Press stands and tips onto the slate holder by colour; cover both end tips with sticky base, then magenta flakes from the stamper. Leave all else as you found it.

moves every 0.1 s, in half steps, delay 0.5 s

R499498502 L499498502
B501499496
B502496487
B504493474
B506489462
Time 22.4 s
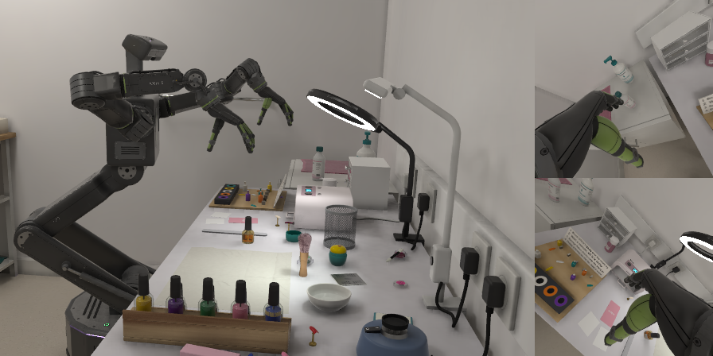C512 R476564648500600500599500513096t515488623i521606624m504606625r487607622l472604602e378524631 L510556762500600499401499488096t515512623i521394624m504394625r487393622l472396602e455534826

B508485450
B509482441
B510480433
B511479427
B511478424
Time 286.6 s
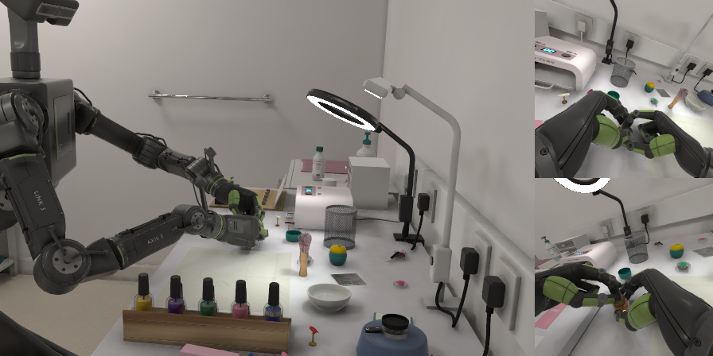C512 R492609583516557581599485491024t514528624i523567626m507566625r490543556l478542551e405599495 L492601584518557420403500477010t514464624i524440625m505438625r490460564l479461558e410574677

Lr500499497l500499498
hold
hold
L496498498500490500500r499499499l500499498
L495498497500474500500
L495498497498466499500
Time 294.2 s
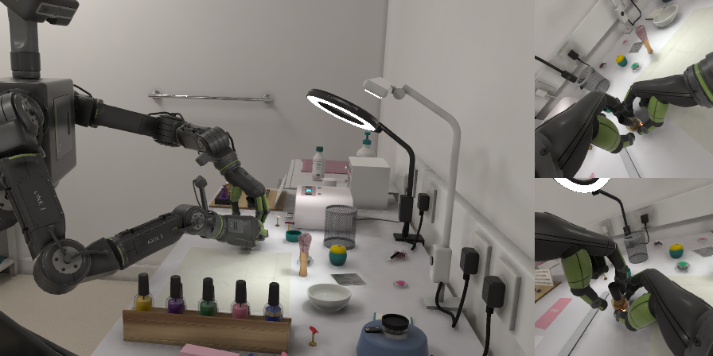C512 R493609583516557581599485491024t514528624i523567626m506566625r490543556l478542551e405599495 L491601584500600501410499544029t515475625i523431626m507431626r490460566l479461560e429554660

L500500500499580502500i501501499m500498500
L500498500500578500500
L500498500501562498500
L499496502500532500500
L498498504
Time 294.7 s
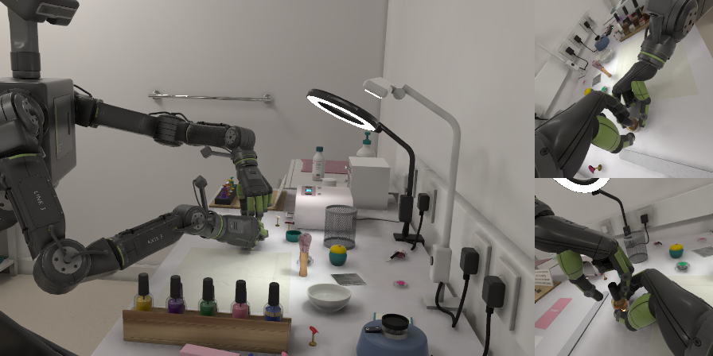C512 R493609583516557581599486491024t514528624i523567626m506566625r490543556l478542551e405599495 L492600585500600500465500594029t515475625i523430626m506432625r490460566l479461560e430554658

L498498504m500501500
L499498502501500498500
hold
hold
hold
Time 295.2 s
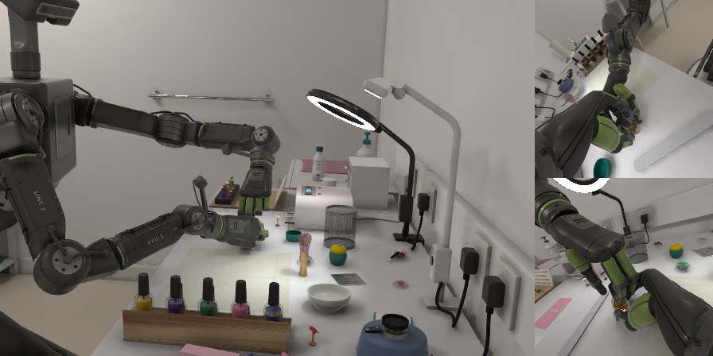C512 R493609583516557581599486491024t514528624i523567626m506566625r490543556l478542551e405599495 L492600584499600500522501598029t515475625i524432625m506430625r490460566l479461560e434551639

hold
hold
Lt500497500m500501500
Lt500491498i499502500m500504499r500500499l500500499
Lt500490500i499508501m500510500r500500501l500501500
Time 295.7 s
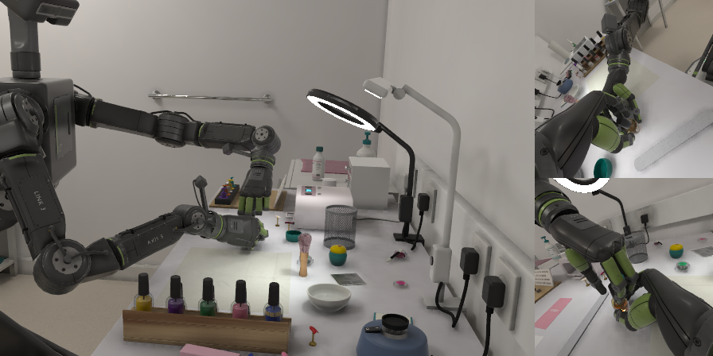C512 R493609583516557581599485491024t514528624i523567626m506566625r490543556l478542551e405599495 L493600585500600500523500597029t515475625i524431625m506431625r490460566l479461560e434550639

Lt500496500i500510500m500502500
Lt500499501i500505500m500499500r500500501
Li500502499m500503499
Lt501485495i498508497m499511496r500500498l500499499
Lt504469486i497517494m499519493r500500497l501500497
Lt506459476i496523490m498524488l501500497
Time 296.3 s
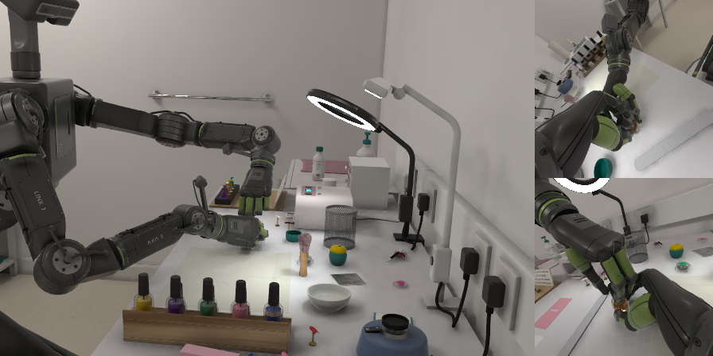C512 R493609583516557581599486491024t514528624i523568626m506566625r490543556l478542551e405599495 L493600585500600500523500597020t515469624i524434625m507434625r490460565l479461559e434550639

Lt504467482i497519492m499521490r500500497l501500497
L498498504500486500500r500500497l501500497
L497498505501456498500t504470484i497515494m495520491r500500497
L497498505501432498500t504474487i497512495m498518492r500500497l500500498e480518591
L496496505498422499500t503478490i497511496m499517493r500500497l500500498
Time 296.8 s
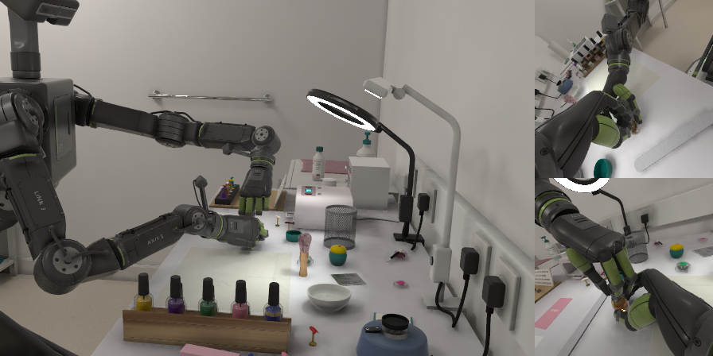C512 R493609583516557581599486491024t515528624i523568626m506566625r490543556l478542551e405599495 L492600584500600500523500597007t516461623i523441625m506437625r490460564l479461558e434551639

L496496503498420499500t503481491i498510496m499515493
L496496503501418498500t502483493i498509497m499514494r500499498l500499498
L497496501501416498500t502485494i498508497r499499498
L499496502498418499500
L499496502498416499500t502485494r499499499l500499499
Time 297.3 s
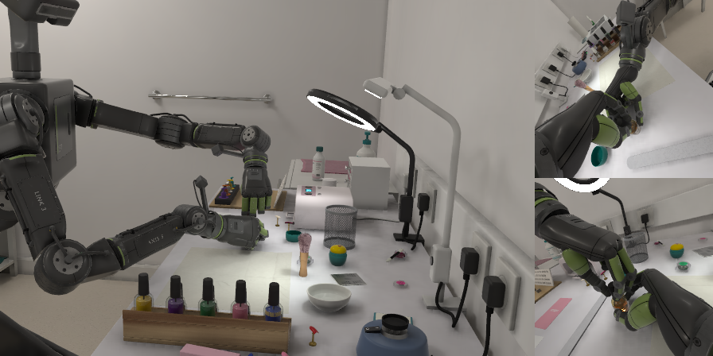C512 R493609583515557581599486491024t515528624i523568626m506566625r490543556l478542551e405599495 L492600584500600500496500600006t515461622i524442625m506436625r491460561l480461554e432553650

L497496501501410498500
L497496501501406498500t502482492i498509496m499514494r500499499
L498496499501398498500t501481492r500498499l500499499
L500496500500392500500i498510496
L501496498500390500500t501479490i498511496m499515493
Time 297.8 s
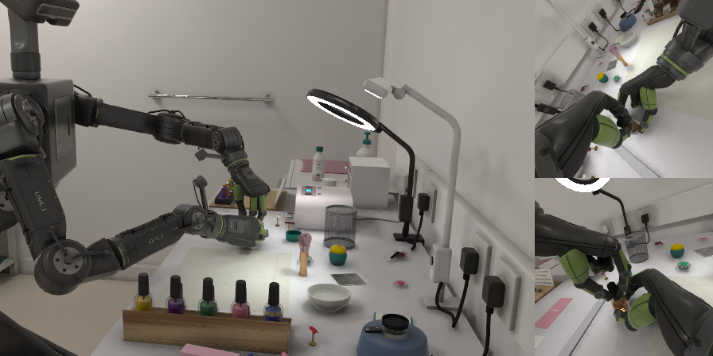C512 R493609583515557581599486491024t515528624i523568626m506566625r490543556l478542551e406599495 L491600584500600499430500571008t516462623i524442625m506437625r490459557l479460552e428552662

L500496500503388499500t501478490e517500393
L498496499502390501500t501483493i499508497m500512494e516474390
L498496499502394501500e511450390
L497496501503426499500t501481492i498509497m500513494e505454420
L496494503t500482493i498508497m499512495
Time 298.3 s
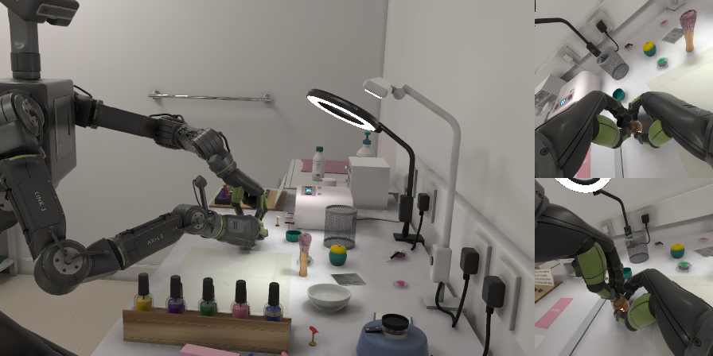C512 R492609583515557581599485492024t515528624i523568626m506566625r490543556l478542551e405599495 L491600583500600499400500491007t516462623i523442624m506437625r490458556l478459551e432554651

L497496505500494500500t500492497i499503499m499505498
L497496505t500501500i500499500m500499500
Lt500503500i500497500m500497500
Lt500504500i500495500m500495500
Lt499507500i500493500m500494500r500501502l501502502
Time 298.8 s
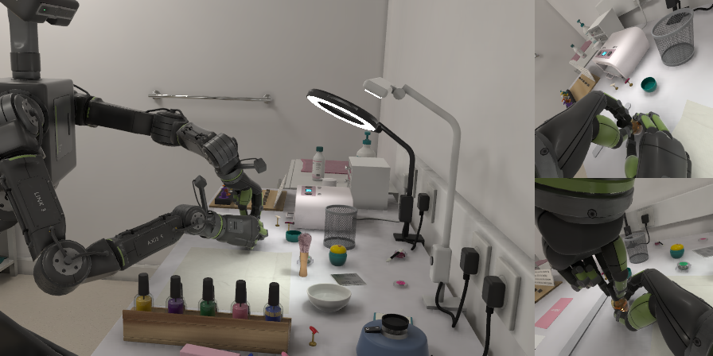C512 R492609583515557581599485491024t514528624i523567626m507565625r490543556l478542551e405599495 L492600582501600500448500414007t516462623i524443624m507438625r490457556l478458550e435548625

Lt498508501i500492501m500498500r500502506l500502505
Lt498507501i500495501r500501505l500501504
Lt499503501r500501503l500501506
Lr500500502
Li500501500r500500502l501501504
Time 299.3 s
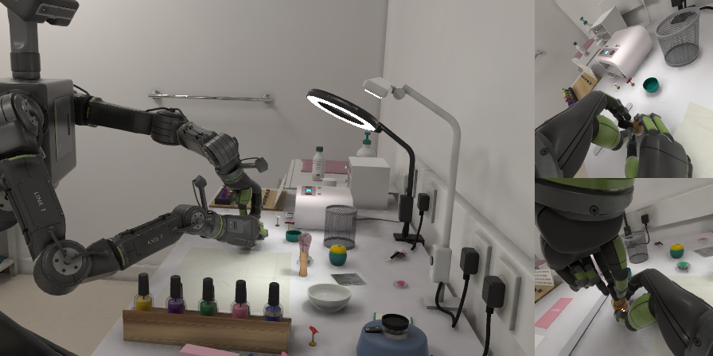C512 R492609583516557581599485491024t514528624i523567626m507565625r490543556l478542551e405599495 L492600583500600500449500414016t517467623i524438625m506434625r490457556l478459551e435547624

Lr500500502
Lr500500502
L497498501500504500500t500501500i500499500m500499500r500500502
L497498501500536500500r500500502
L498498504500578500500
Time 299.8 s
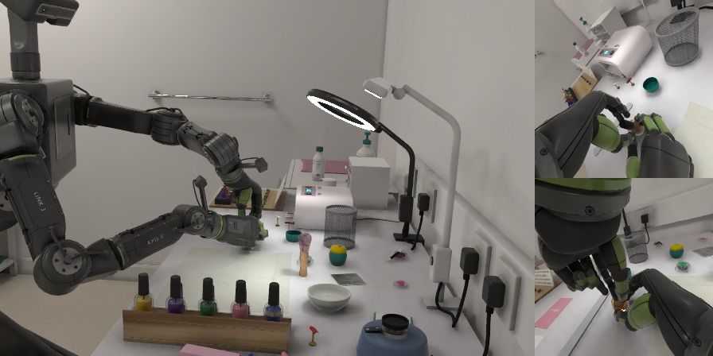C512 R492609583516557581599486491024t514528624i523567626m506565625r490543556l478542551e405599495 L492600583500600500449500414027t515474625i524432625m506433625r490459562l478461557e435547625

L497498505500602500500r500501501
L495498506499610502500e491488609
L494498504499610502500e485484604
Re504496497 L496498505500608500500
Rt503529490 L496500503500602500500
L498498504498594499500
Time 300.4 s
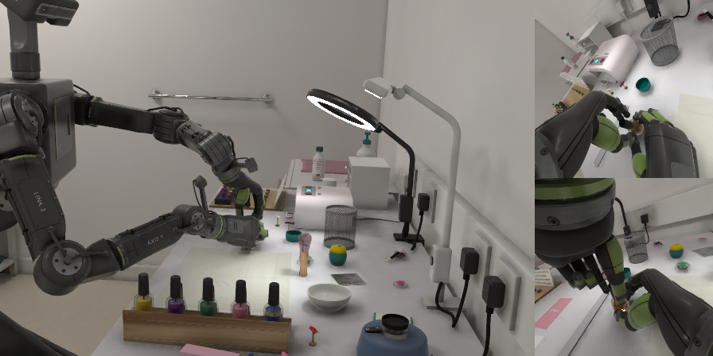C512 R492609583516557581599486491024t514528624i523567626m506565625r490543556l478542551e405599495 L492600583500600500427500432028t515475625i524432625m506432625r490459565l479461559e435547633

L498500504497588501500e490492535
L500498504499580502500
L503496504499574502500
L501498503497572501500
L501500503498574499500
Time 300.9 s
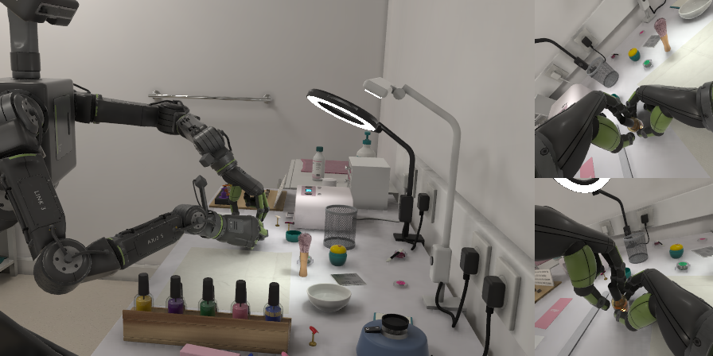C512 R492609583516557581599486491024t514528624i523567626m506565625r490543556l478542551e406598494 L491600584500600501403500523028t515475625i524432625m506432625r490460566l479461559e432544658

L499500502500576500500
L500500500500578500500
L500500500500580500500
L499500502500580500500m501500500
L497498501500560500500
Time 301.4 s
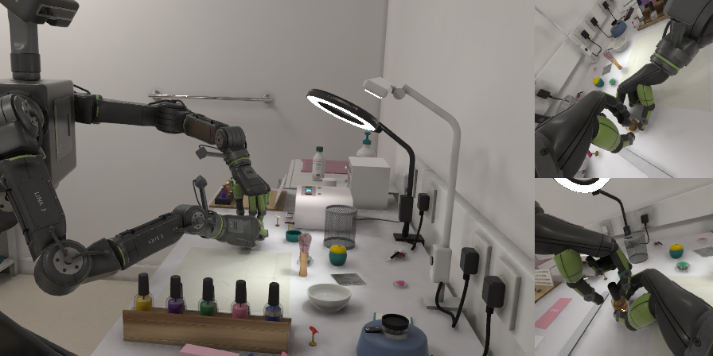C512 R493609583516557581599485491024t515527624i523567626m506565625r490543556l478542551e406599494 L491600585499600500443500582028t515475625i524431626m506432625r490460566l479461559e430545663

L497496501
L498496504501506498500
hold
hold
Lm499500500
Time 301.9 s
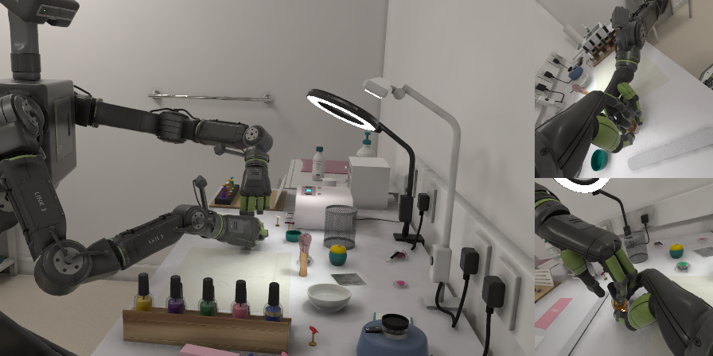C512 R493609583516557581599485491024t515527624i523567626m506565625r490543556l478542551e406599494 L492600585500600499503501600028t515475625i524432626m506432625r490460566l479461559e434549647

hold
hold
L504496495t500499500i500501500m500502500
L509494491t500494500i500506500m500507500
L506494492m500508500
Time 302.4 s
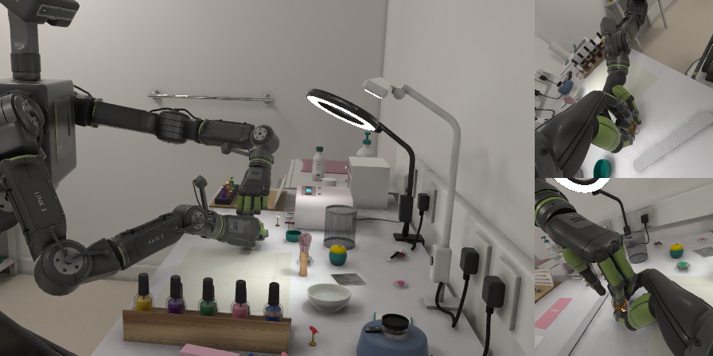C512 R493609583516557581599485491024t515527624i523567626m506565625r490543556l478542551e406599494 L492600585500600499523501597028t515475625i524432626m507431625r490460566l479461559e435549642

Lt500494500i500506500
Rt501529489 Lt500495500i500506500m500505500
Lt500499500i499502500m500501500
Lt501491497i499505498m500504498r500500499l500499499
Lt501485494i498508496m500506496r500500497l501500497
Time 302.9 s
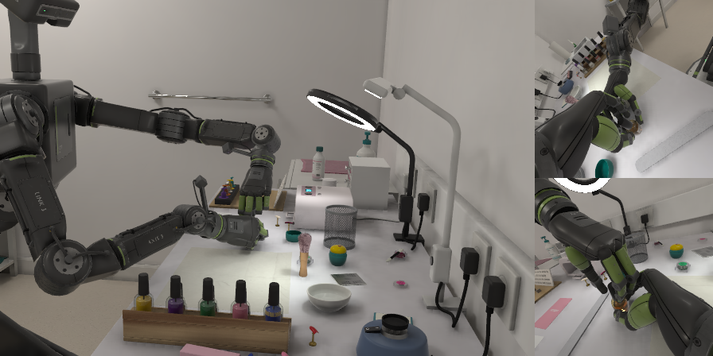C512 R493609583516557581599486491024t515527624i523567626m506565625r490543556l478542551e406599494 L493599584500600499523500597025t515473625i524433626m506433626r490460566l479461559e435548639

Lt500493497i499505498m500503498
L499498502500494500500t501491497i499507498m500504498r500500497l501500497
L498498504500470500500t502485494i498510496m500506497r500500497l501500497
L496498503501446498500t502479491i498513495m499509496
L496496505501432498500t503476490i497514495m499510495r500500497l500500498e483502585
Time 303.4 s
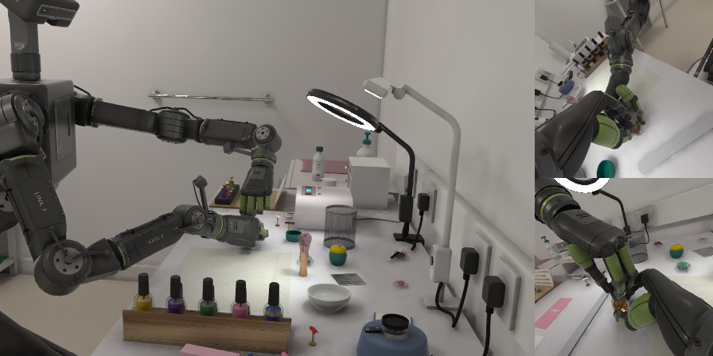C512 R493609583516557581599486491024t515527624i523567626m506565625r490543556l478542551e406599494 L493599583500600500523500597012t515467624i524439626m506441625r490460566l479461559e435548638

L496496505498426499500t504472487i497516494m499513494r500500497l500500498
L496496503498424499500t505469485i497518493m500515493l500499498
L496496500498424499500t505471486m500514493r500499498
L496496500498426499500t505473487i497517493l500499499
L496496500500428500500t505476489i496514494m499513493l500499499e493504514
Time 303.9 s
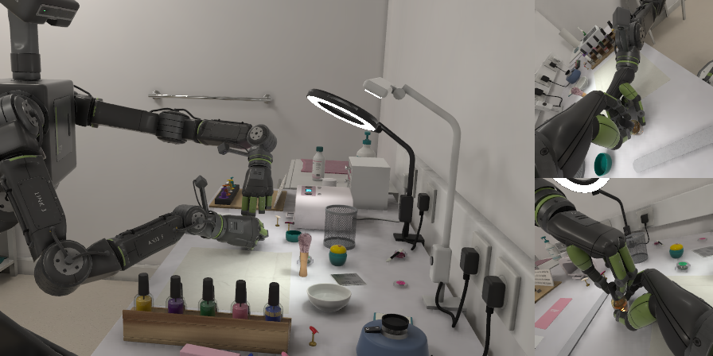C512 R493609583515557581599486491024t515527624i523567626m506565625r490543556l478542551e406599494 L493599583500600500508500600009t515464623i524439625m506442624r490460561l480461555e434549647

L496496500500424500500t505479491i497512495m499511494r499499499e497526496
L496496498500418500500t505481492i497512496m500510495l500499499
L496496498500412500500t505482493i498512496m500509496l500499499
L498496499500404500500i498511496r500499499
L499496497500396500500t504483493
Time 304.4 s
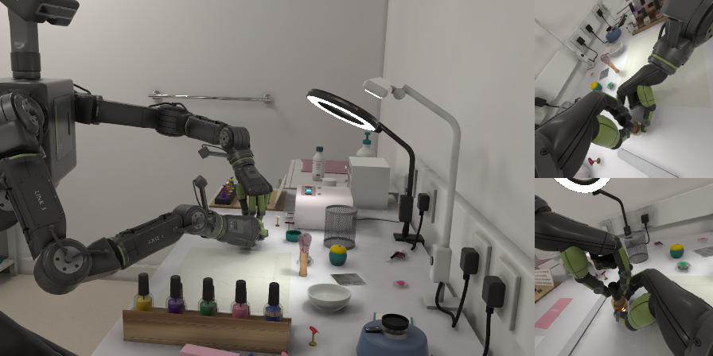C512 R492609583515557581599486491024t514528624i523567626m506565625r490543556l478542551e406599494 L492599584500600500439500579007t514463623i525440625m506442624r491460558l479460552e430545662

L499496497500390500500m500508496r500498499
L499496497500390500500
L497496496502390501500t504481493e514482389
L496496498502390501500t504480492i497511496m499509496e510462383
L498494499502418501500t504479492i497512496
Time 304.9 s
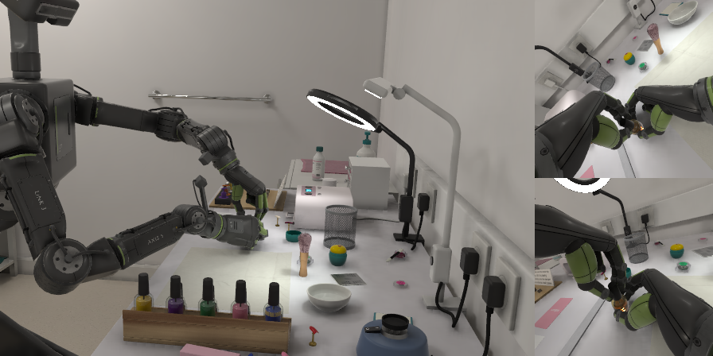C512 R492609583515557581599486491024t514528624i523567626m506565625r490543556l478542551e406599494 L492599584500600499401500515008t515464623i524439625m506442624r490459557l478459551e431550656

L497494501500460500500i498511496
L496496503t502490497i499506498m500504498
Lt500501500i501500500m501499500
Lt500503500i500498500m501496500
Lt500504500i500496500m501494500
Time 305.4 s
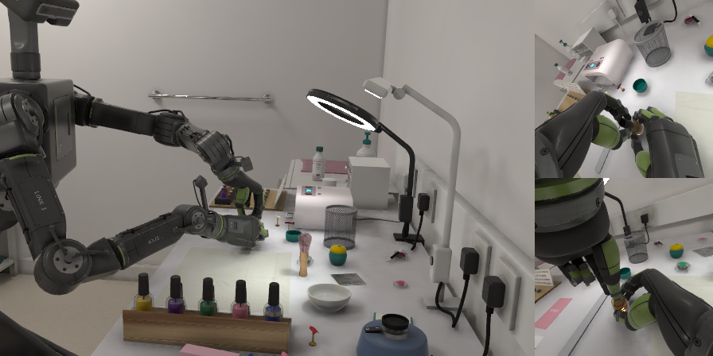C512 R493609583515557581599486491024t514528624i523567626m506565625r490543556l478542551e406599494 L492600583500600499434500425008t515464623i524440625m506442624r490457556l478458551e435548630

Lt500506500i500493500m500492501r500502502l500501501
Lt500506500i500495500m500493501r500501504l500501503
Lt501504501r500503504l501502506
Lr500501506l500500504
Lr500500504l500500502
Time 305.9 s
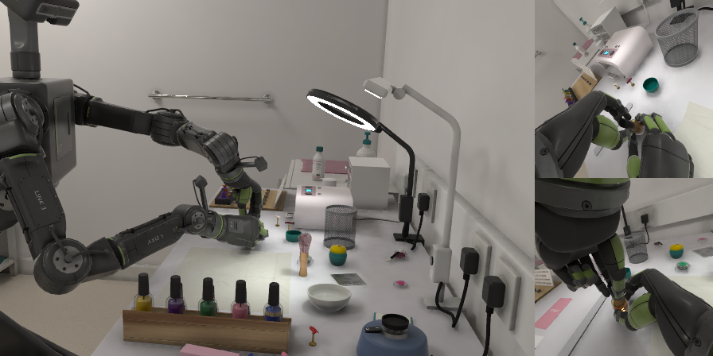C512 R493609583516557581599485491024t514528624i523567626m506565625r490543556l478542551e406598494 L492599583500600500448500414011t514467624i524439625m506442624r490457556l478458551e435548625

Lr500500504l500500502
hold
Lt500501500r500500502
Lr500500502l500500502
L499498502500528500500e505494527
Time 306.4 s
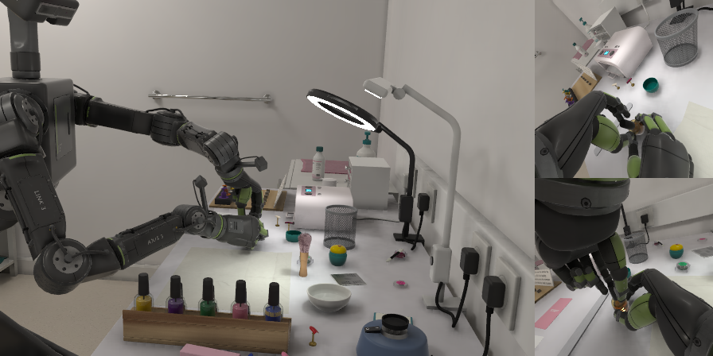C512 R493609583516557581599485491024t514528624i523567626m506565625r490543556l478542551e406598494 L492599583500600500448500414025t515473624i524433625m506433625r490459560l478460555e435548625

L499498502500570500500
L499498506500600500500e502486606
L497496505500608500500l501501501
L498498504499608502500
L499498502499610502500e480494591
L500498504500606500500
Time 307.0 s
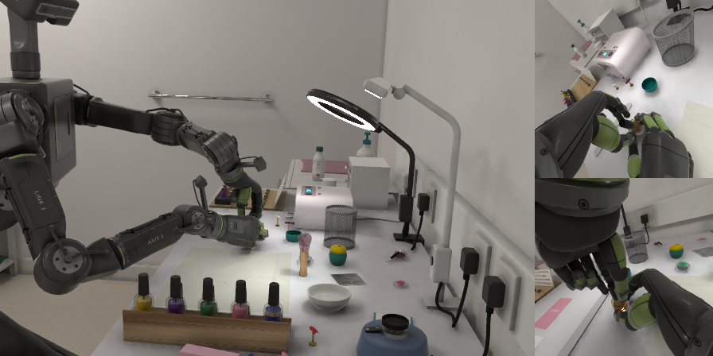C512 R493609583516557581599485491024t514528624i523567626m506565625r490543556l478542551e406598494 L492599582500600500447500416026t515474625i524433625m506433625r490460566l478460558e435547627

L500498504498596499500e482488560
L501500503497588501500
L501496503498580499500
L502496501498574499500
L502500501500574500500
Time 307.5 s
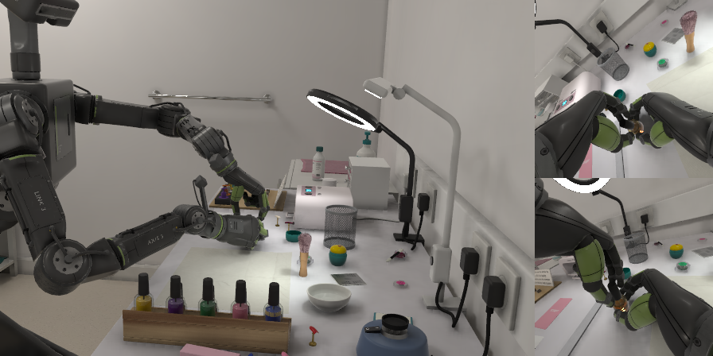C512 R493609583516557581599485491024t514528624i523567626m506565625r490543556l478542551e406598494 L492599583499600500400499501026t515474625i524433625m506433625r490460566l479461560e433545653

L502500501500574500500
L500498500500576500500
L500500500502576501500m501498501
L501500498502574501500
L501500498500574500500
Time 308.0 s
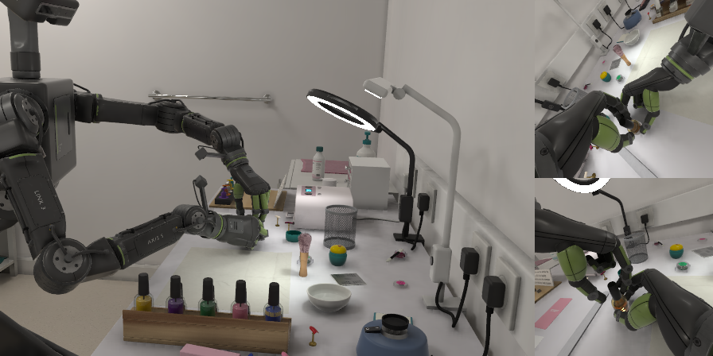C512 R493609583516557581599485491024t514528624i523567626m506565625r490543556l478542551e406598494 L492599584500600500426500568026t515474625i524433625m506433625r490460566l479461560e430544662

L498498499500566500500t500494500i500506501m500504501
L497496501500540500500i500509500m500505500
Li499505500m500506500
Lt500495500i499505500m500506500
Lt500495499i499504499m500503499r500500499l500500499
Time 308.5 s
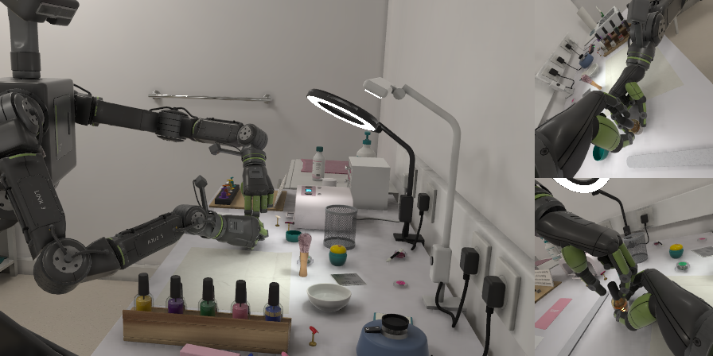C512 R493609583516557581599486491024t514528624i523567626m506565625r490543556l478542551e406598494 L493599584500600500491500600026t515474625i524433625m506434625r490460566l479461560e433549651

Lt501484494i498510496m499507496r500500497l500500498
L499500502500494500500t502484494i498510496m499507496l501500497
L499500502501468498500t501490496i499508497m499504497r500500497e495504551
L498498504501444498500t502485494i498511496m500507497r500500497l501499497
L496496505498428499500t503478491i498515495m500509496r500500497
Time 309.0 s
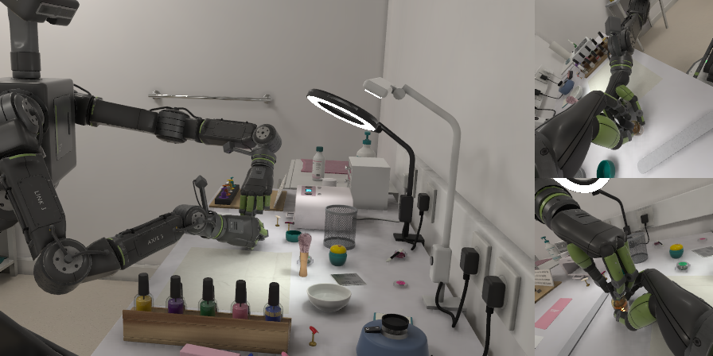C512 R493609583516557581599486491024t514528624i523567626m506565625r490543556l478542551e406598494 L493599583500600500522500597014t515468625i524438626m507439626r490460566l479461560e435548638

L496496503498420499500t505474488i497517494m500511495r500500497l500500498
L495496502498420499500t505473487i497518493m499512494r500500497l500500498e485476564
L496496500499422497500t505473488i496517493m499513494l500500498
L496496500498426499500t505476490i496516494m499512495r500499497l500499498e495474524
L496496500498426499500t506479491i495515494m500511495l500499498
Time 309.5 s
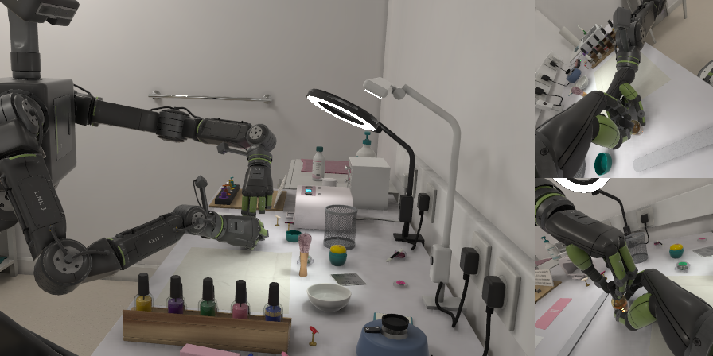C512 R493609583516557581599486491024t515528624i523567626m506565625r490543556l478542551e406599494 L493599583500600501502499600009t514464623i524440625m506441624r490460563l479461557e434548647

L497496501500426500500t506482493i496512495m500508496
L498496499500422500500t506485495i496511496m500506497r499499499l500499499
L496494498500416500500t506487496i497510496m500505498l500499499
L496492498500412500500t505492498i498508498m500503499r500499499
L499490497498410499500r500499499e517496442
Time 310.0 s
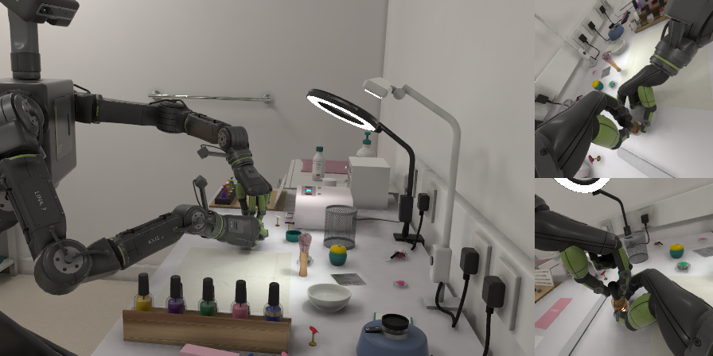C512 R493609583515557581599486491024t514528624i523567626m506565625r490543556l478542551e406599494 L492599584500600500436500577006t513463623i526441625m506442624r490460559l479460553e430543662

L499488497498412499500t504490497i498509497
L498488499500412500500t504489496i497510496r500499499
L498486499500412500500
L498486499500412500500t504488496e508500410
L496492498502438501500t503486495i498512496m500503499
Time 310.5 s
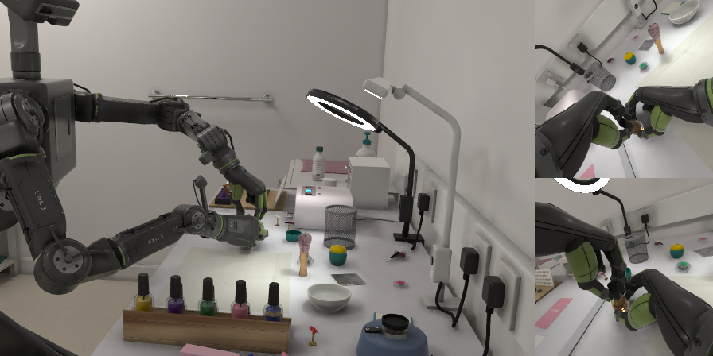C512 R492609583515557581599485491024t514528624i523567626m506565625r490543556l478542551e406599494 L492599584500600500401500514008t515465624i524440626m506442624r490458557l478459551e432542656

L497494501502472501500t503482493i498514495m500505498
hold
hold
Lt503483494
hold
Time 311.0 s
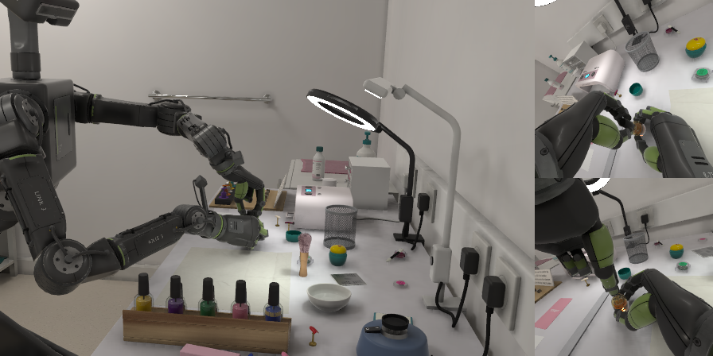C512 R493609583516557581599485491024t514528624i523567626m506565625r490543556l478542551e406599494 L492596583500600499421500438009t516465624i524440626m506443624r490457556l478459551e436542636

Lt503485494m500504498
Lt503488496i497511496m500502499
Lt503491498i497510497m500501500
hold
Rt503529489i498481493m499490497
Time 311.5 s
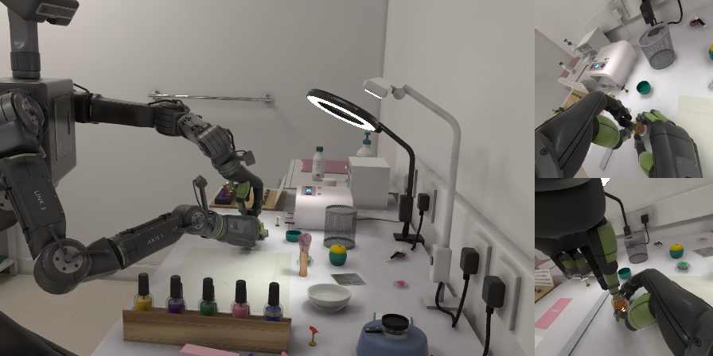C512 R493609583516557581599485491024t514528624i523567626m506565625r490543556l478542551e406598494 L492596583500600500430500429008t515464623i525440626m506443624r490457556l478459551e436542632

L500488500t503491497i498509497m500501500
L500476500t502492497i498508497m500499500
L498466499t502493498
L497468501
L499476502t502492498
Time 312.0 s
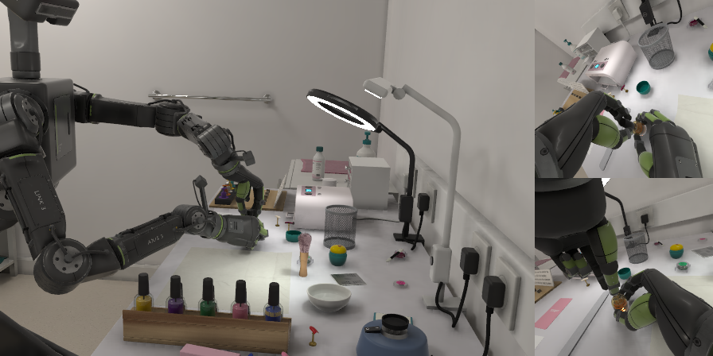C512 R493609583516557581599485491024t514528624i523567626m506565625r490543556l478542551e406598494 L492596583500600500429500429009t515465624i524440626m506442625r490457556l478459551e436542632

Lt502489497i498510497m500501500
Lt503488496
Lm500502499
Li498511496m500502499
Lt502490497
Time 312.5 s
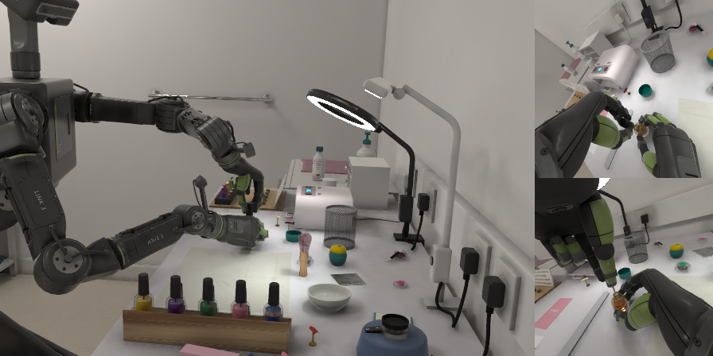C512 R493609583516557581599485491024t515528624i523567626m506566625r490543556l478542551e406598494 L492590583500600500429500429010t515465624i524440626m506442625r490457556l478459551e436539632

Lm500501500
hold
hold
hold
Le501486498
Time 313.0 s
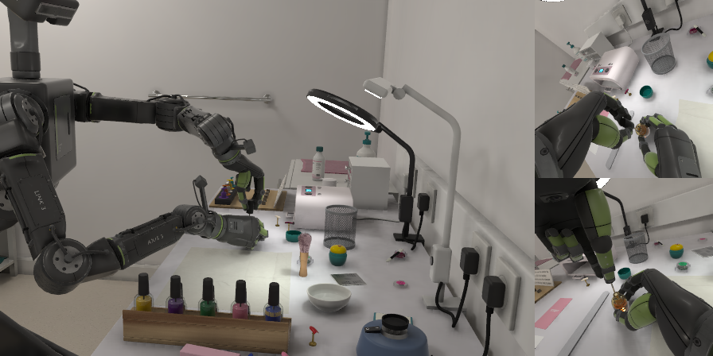C512 R493609583516557581599485491024t515528624i523567626m506566625r490543556l478542551e406598494 L492589583500600500429500429009t515465624i524439626m506442625r490457556l478459551e436538632

Le503470499
L498494504e499468502
L495484515499504497500e500472518
L490474533501506494500e498480546
L483480563503512490500e494482577
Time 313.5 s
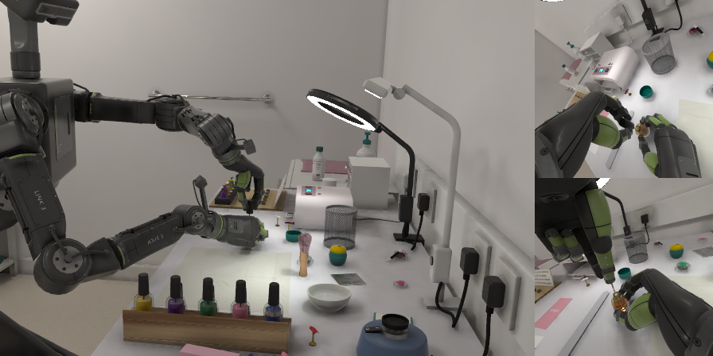C512 R493609583516557581599485491024t515528624i523567626m506566625r490543556l478542551e406598494 L492589583500600500429500429009t515465624i523440626m506442625r490457556l478459551e436538632

L478486587504518487500t503489496e485486608
L473494600505520485500e475492619
L473492600506520483500e465488617
Rt501529489m500489496 L471498600507520486500
L471494600507520486500t503486495i498512495m500502499
